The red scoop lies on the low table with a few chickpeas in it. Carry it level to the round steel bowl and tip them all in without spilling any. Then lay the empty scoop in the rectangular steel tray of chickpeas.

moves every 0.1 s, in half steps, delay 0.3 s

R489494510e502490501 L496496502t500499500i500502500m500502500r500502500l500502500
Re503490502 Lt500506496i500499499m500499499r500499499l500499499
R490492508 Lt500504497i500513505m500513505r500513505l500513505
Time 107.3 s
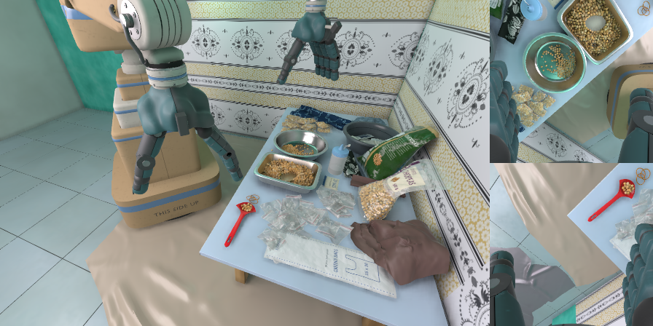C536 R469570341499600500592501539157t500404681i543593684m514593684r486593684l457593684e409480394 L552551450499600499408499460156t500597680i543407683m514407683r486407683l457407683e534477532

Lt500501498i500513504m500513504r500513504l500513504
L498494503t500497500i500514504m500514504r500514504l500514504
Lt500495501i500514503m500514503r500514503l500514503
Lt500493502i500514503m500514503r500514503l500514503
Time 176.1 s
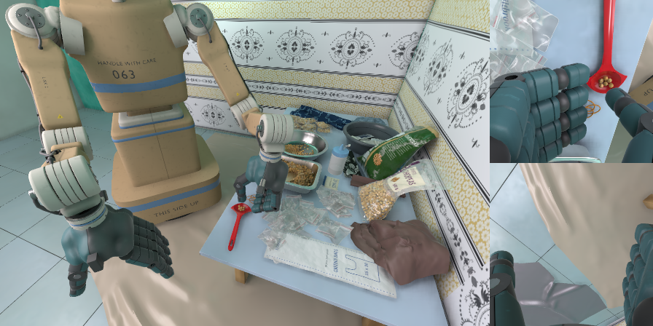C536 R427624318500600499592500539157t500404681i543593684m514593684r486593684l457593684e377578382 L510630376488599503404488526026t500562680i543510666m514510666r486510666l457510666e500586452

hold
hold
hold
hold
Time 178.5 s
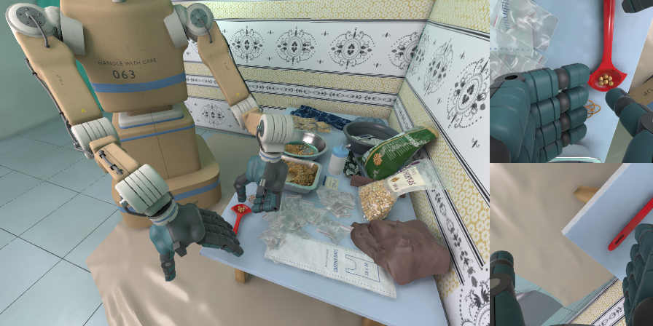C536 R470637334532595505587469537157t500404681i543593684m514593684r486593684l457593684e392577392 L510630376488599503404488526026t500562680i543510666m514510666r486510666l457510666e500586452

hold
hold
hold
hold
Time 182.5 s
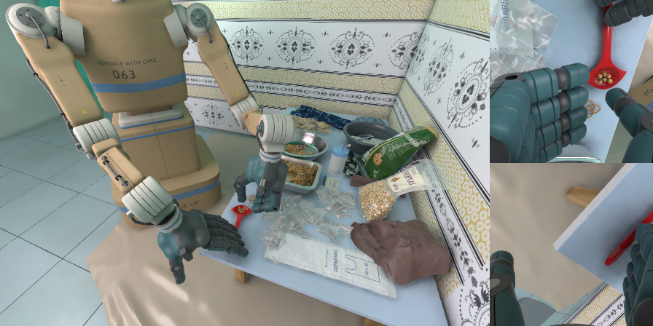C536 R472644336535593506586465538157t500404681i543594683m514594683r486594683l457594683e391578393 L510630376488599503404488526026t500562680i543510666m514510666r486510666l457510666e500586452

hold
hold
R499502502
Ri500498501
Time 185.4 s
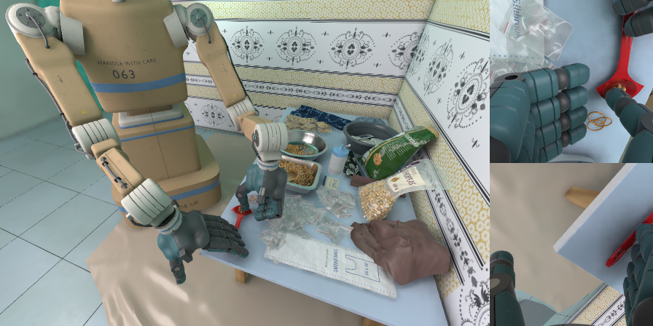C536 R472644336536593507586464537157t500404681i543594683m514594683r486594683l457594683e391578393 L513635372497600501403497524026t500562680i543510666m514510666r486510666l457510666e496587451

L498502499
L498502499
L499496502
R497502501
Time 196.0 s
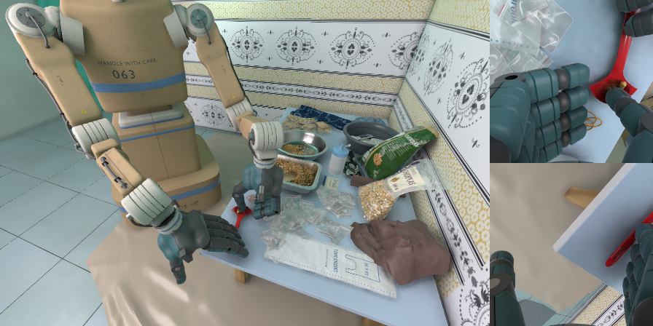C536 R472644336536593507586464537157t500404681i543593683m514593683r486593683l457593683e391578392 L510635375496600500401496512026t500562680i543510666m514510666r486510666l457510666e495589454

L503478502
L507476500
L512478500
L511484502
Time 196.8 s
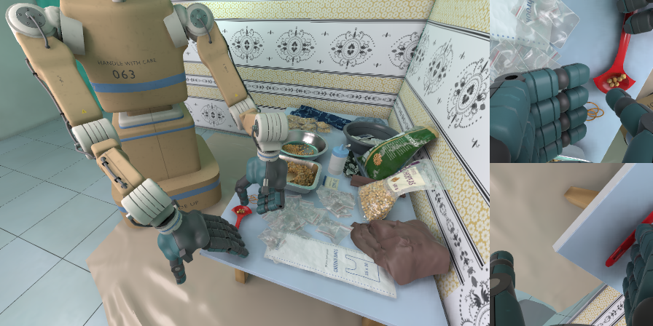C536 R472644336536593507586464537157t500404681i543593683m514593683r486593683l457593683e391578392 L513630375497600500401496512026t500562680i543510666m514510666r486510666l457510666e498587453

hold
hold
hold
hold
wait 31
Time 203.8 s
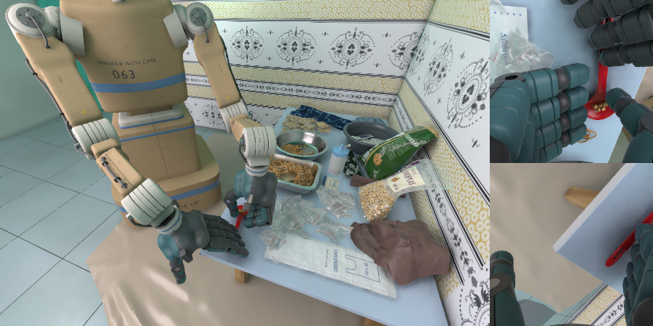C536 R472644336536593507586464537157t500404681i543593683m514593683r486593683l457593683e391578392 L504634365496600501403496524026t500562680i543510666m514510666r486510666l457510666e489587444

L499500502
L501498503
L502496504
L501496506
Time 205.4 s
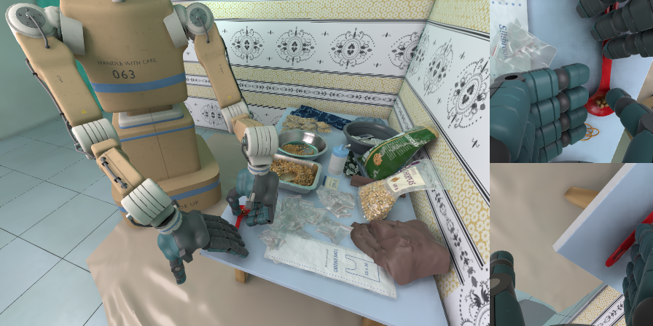C536 R472644336536593507586464537157t500404681i543593684m514593684r486593684l457593684e391578392 L506635367496600501403496525026t500562680i543510666m514510666r486510666l457510666e491587446

L502474501
L509474508
L516478512
L522486514
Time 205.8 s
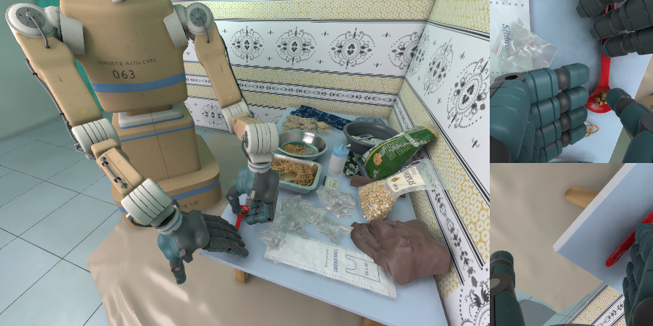C536 R472644336536593507586464537157t500404681i543593684m514593684r486593684l457593684e391578392 L506632367496600501403496525026t500562680i543510666m514510666r486510666l457510666e492587446

L521492516
L516496512
L509496508
hold
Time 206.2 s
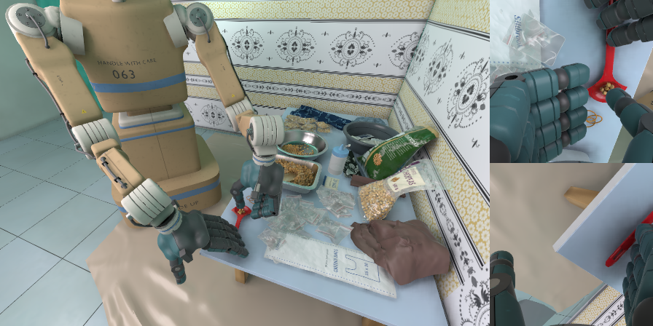C536 R472644336536593507586464537157t500404681i543593684m514593684r486593684l457593684e391578392 L510629370496600501403496525026t500562680i543510666m514510666r486510666l457510666e496586448

hold
hold
hold
hold
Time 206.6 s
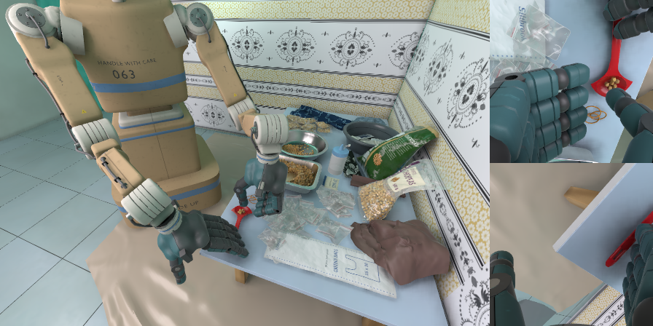C536 R472644336536593507586464537157t500404681i543593684m514593684r486593684l457593684e391578392 L512629371496600501403496525026t500562680i543510666m514510666r486510666l457510666e497586449

hold
hold
hold
hold
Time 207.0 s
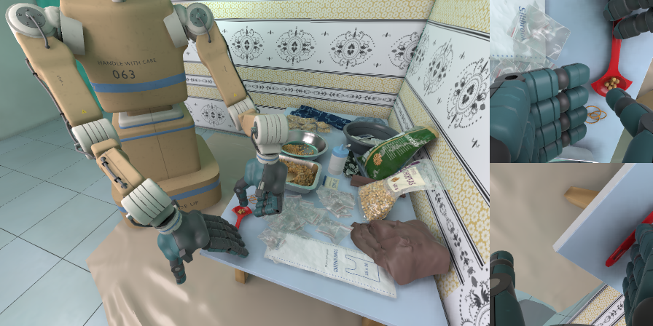C536 R472644336536593507586464537157t500404681i543593684m514593684r486593684l457593684e391578392 L512629371496600501403496525026t500562680i543510666m514510666r486510666l457510666e497586449

hold
hold
hold
hold
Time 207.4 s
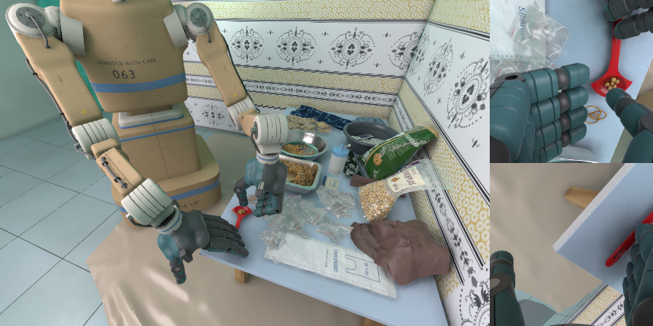C536 R472644336536593507586464537157t500404681i543593684m514593684r486593684l457593684e391578392 L512629371496600501403496525026t500562680i543510666m514510666r486510666l457510666e497586449

hold
hold
hold
hold
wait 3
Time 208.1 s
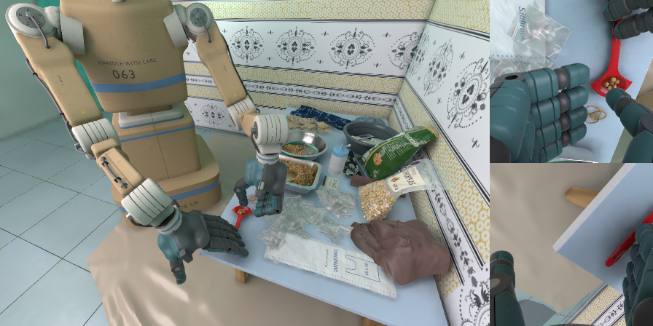C536 R472644336536593507586464537157t500404681i543593684m514593684r486593684l457593684e391578392 L512629371496600501403496525026t500562680i543510666m514510666r486510666l457510666e497586449

hold
hold
hold
hold
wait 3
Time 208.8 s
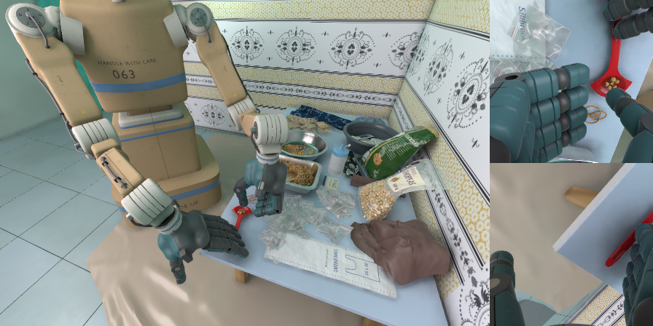C536 R472644336536593507586464537157t500404681i543593684m514593684r486593684l457593684e391578392 L512629371496600501403496525026t500562680i543510666m514510666r486510666l457510666e497586449

hold
Ri500492502
hold
hold
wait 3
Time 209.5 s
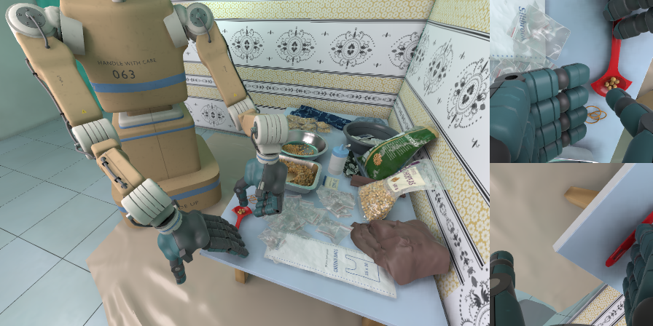C536 R472644336536593507586464537157t500404681i543593683m514593683r486593683l457593683e391578392 L512629371496600501403496525026t500562680i543510666m514510666r486510666l457510666e497586449

hold
hold
Ri500492503
hold
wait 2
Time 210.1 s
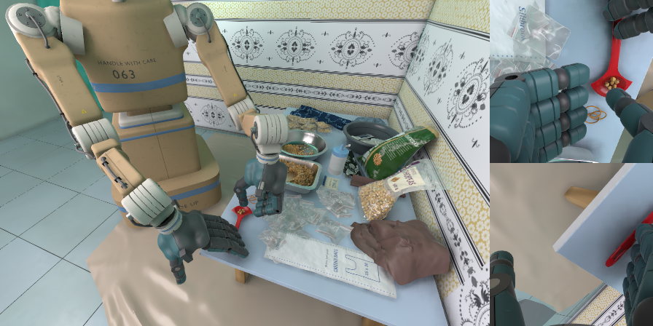C536 R472644336536593507586464537157t500404681i543593683m514593683r486593683l457593683e391578392 L512629371496600501403496525026t500562680i543510666m514510666r486510666l457510666e497586449

hold
hold
hold
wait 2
R496496502
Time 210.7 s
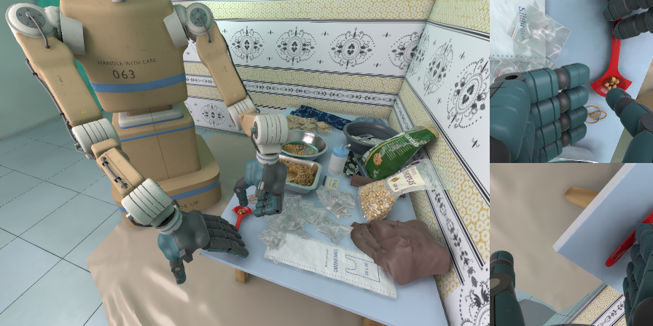C536 R472644336536593507586464537157t500404681i543594683m514594683r486594683l457594683e391578392 L512629371496600501403496525026t500562680i543510666m514510666r486510666l457510666e497586449

R496488502
R494476501 L500496500
R491464499
R484456495i500499501 L498496496499500502500
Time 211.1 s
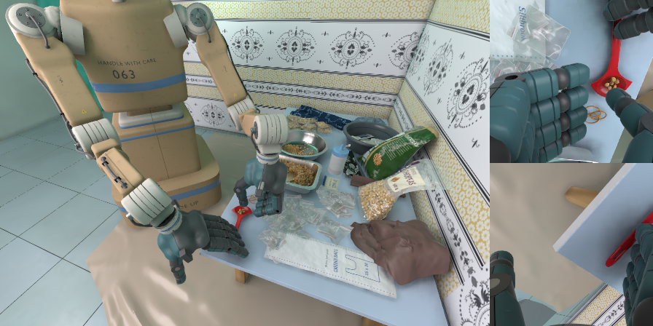C536 R472644336536593507586464537157t500404681i543593684m514593684r486593684l457593684e391578393 L512629371496600501403496525026t500562680i543510666m514510666r486510666l457510666e497586449

R475456491i500501500 L494498491501500506500
R464456486 L492502483502500511500
R452458482 L490504475505500515500
R440464476 L489504469504500519500
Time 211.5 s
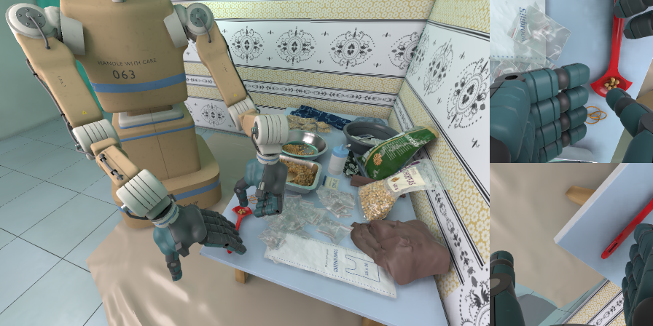C536 R469637335535594506586466537157t500404681i543592684m514592684r486592684l457592684e389580393 L511629370495600501403495525026t500562680i543510666m514510666r486510666l457510666e497585448

R428468471 L487504465505500522500
R420474466 L488506464505500522500
R416480465 L486506463506498520500
R419486467 L487504468504498519500
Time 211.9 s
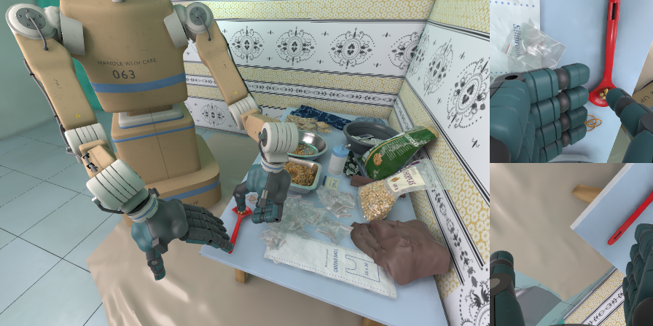C536 R458629331535594505586466537157t500404681i543593684m514593684r486593684l457593684e381582390 L509631365482598505405482524026t500562680i543510666m514510666r486510666l457510666e499579439

R427490470 L488502474504500517500
R444492476 L492500483501500513500
R462494485 L492498490500500507500
R480496494
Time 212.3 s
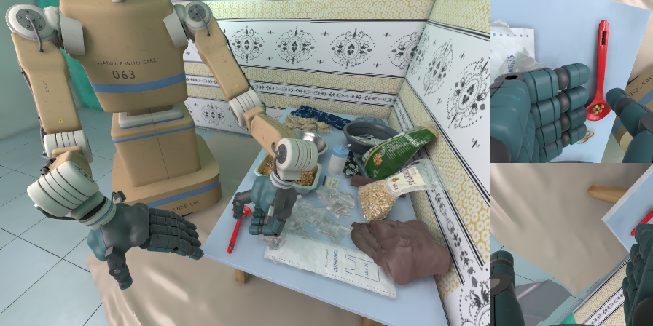C536 R441625323535593506586465537157t500404681i543593684m514593684r486593684l457593684e368583384 L506633357467594510409465522026t500562680i543510666m514510666r486510666l457510666e500569428

L497496501
hold
hold
hold
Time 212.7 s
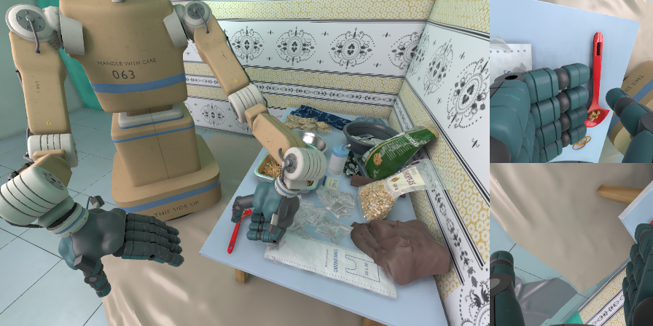C536 R434625320535593506586465537157t500404681i543593684m514593684r486593684l457593684e364582383 L505633355462592511411461522026t500562680i543510666m514510666r486510666l457510666e500566426

hold
R502496501
hold
hold
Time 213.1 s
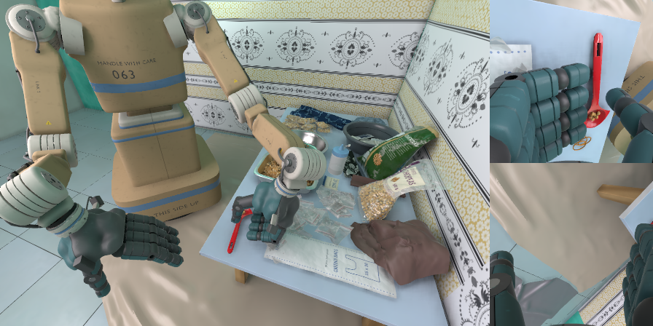C536 R434625320535594506586466537157t500404681i543593684m514593684r486593684l457593684e364582383 L505633354462592510411461522026t500562680i543510666m514510666r486510666l457510666e500566426

hold
hold
hold
hold
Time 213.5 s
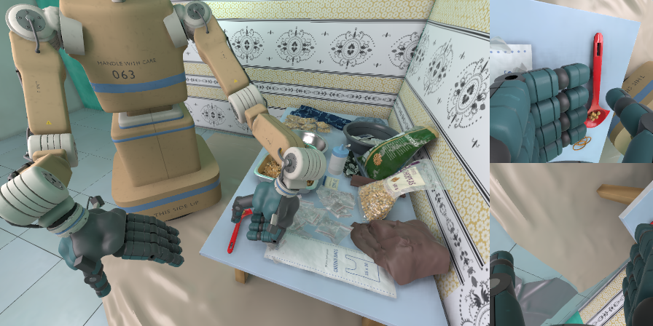C536 R434625320535594506586466537157t500404681i543593684m514593684r486593684l457593684e365582382 L505633354462592510411461522026t500562680i543510666m514510666r486510666l457510666e500566426

L496494502
L491494504
L482496505
L470500509502500501500
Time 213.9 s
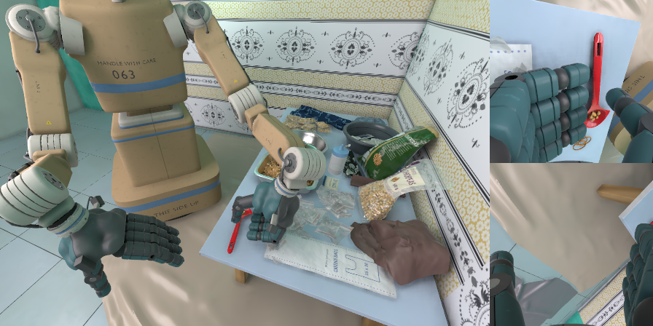C536 R434625320535594506586466537157t500404681i543593684m514593684r486593684l457593684e365582382 L505633355462592510411461522026t500562680i543510666m514510666r486510666l457510666e500566426

L462506511501500503500
L467520510
L480532509
L491528504
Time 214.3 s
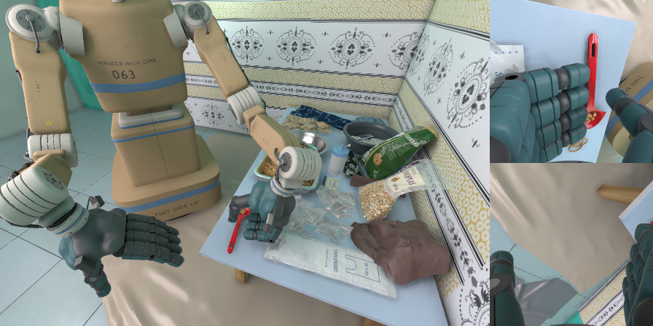C536 R434625320535594506586466537157t500404681i543593684m514593684r486593684l457593684e365582382 L501634355462592511411460522026t500562680i543510666m514510666r486510666l457510666e498570428

L498516503
L501504503
hold
hold
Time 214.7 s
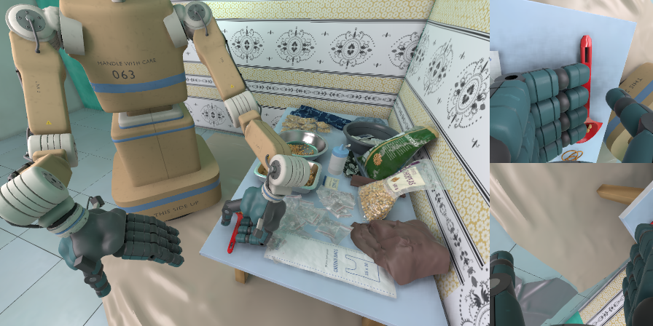C536 R434625320535594506586466537157t500404681i543593684m514593684r486593684l457593684e365582382 L497640356461591511411460522026t500562680i543510666m514510666r486510666l457510666e496572428

hold
hold
hold
hold
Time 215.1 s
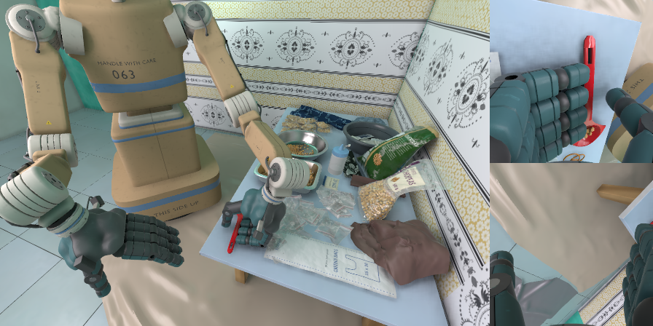C536 R434625320535594506586466537157t500404681i543593684m514593684r486593684l457593684e365582382 L497641356461592511411460522026t500562680i543510666m514510666r486510666l457510666e496572428

hold
hold
hold
hold
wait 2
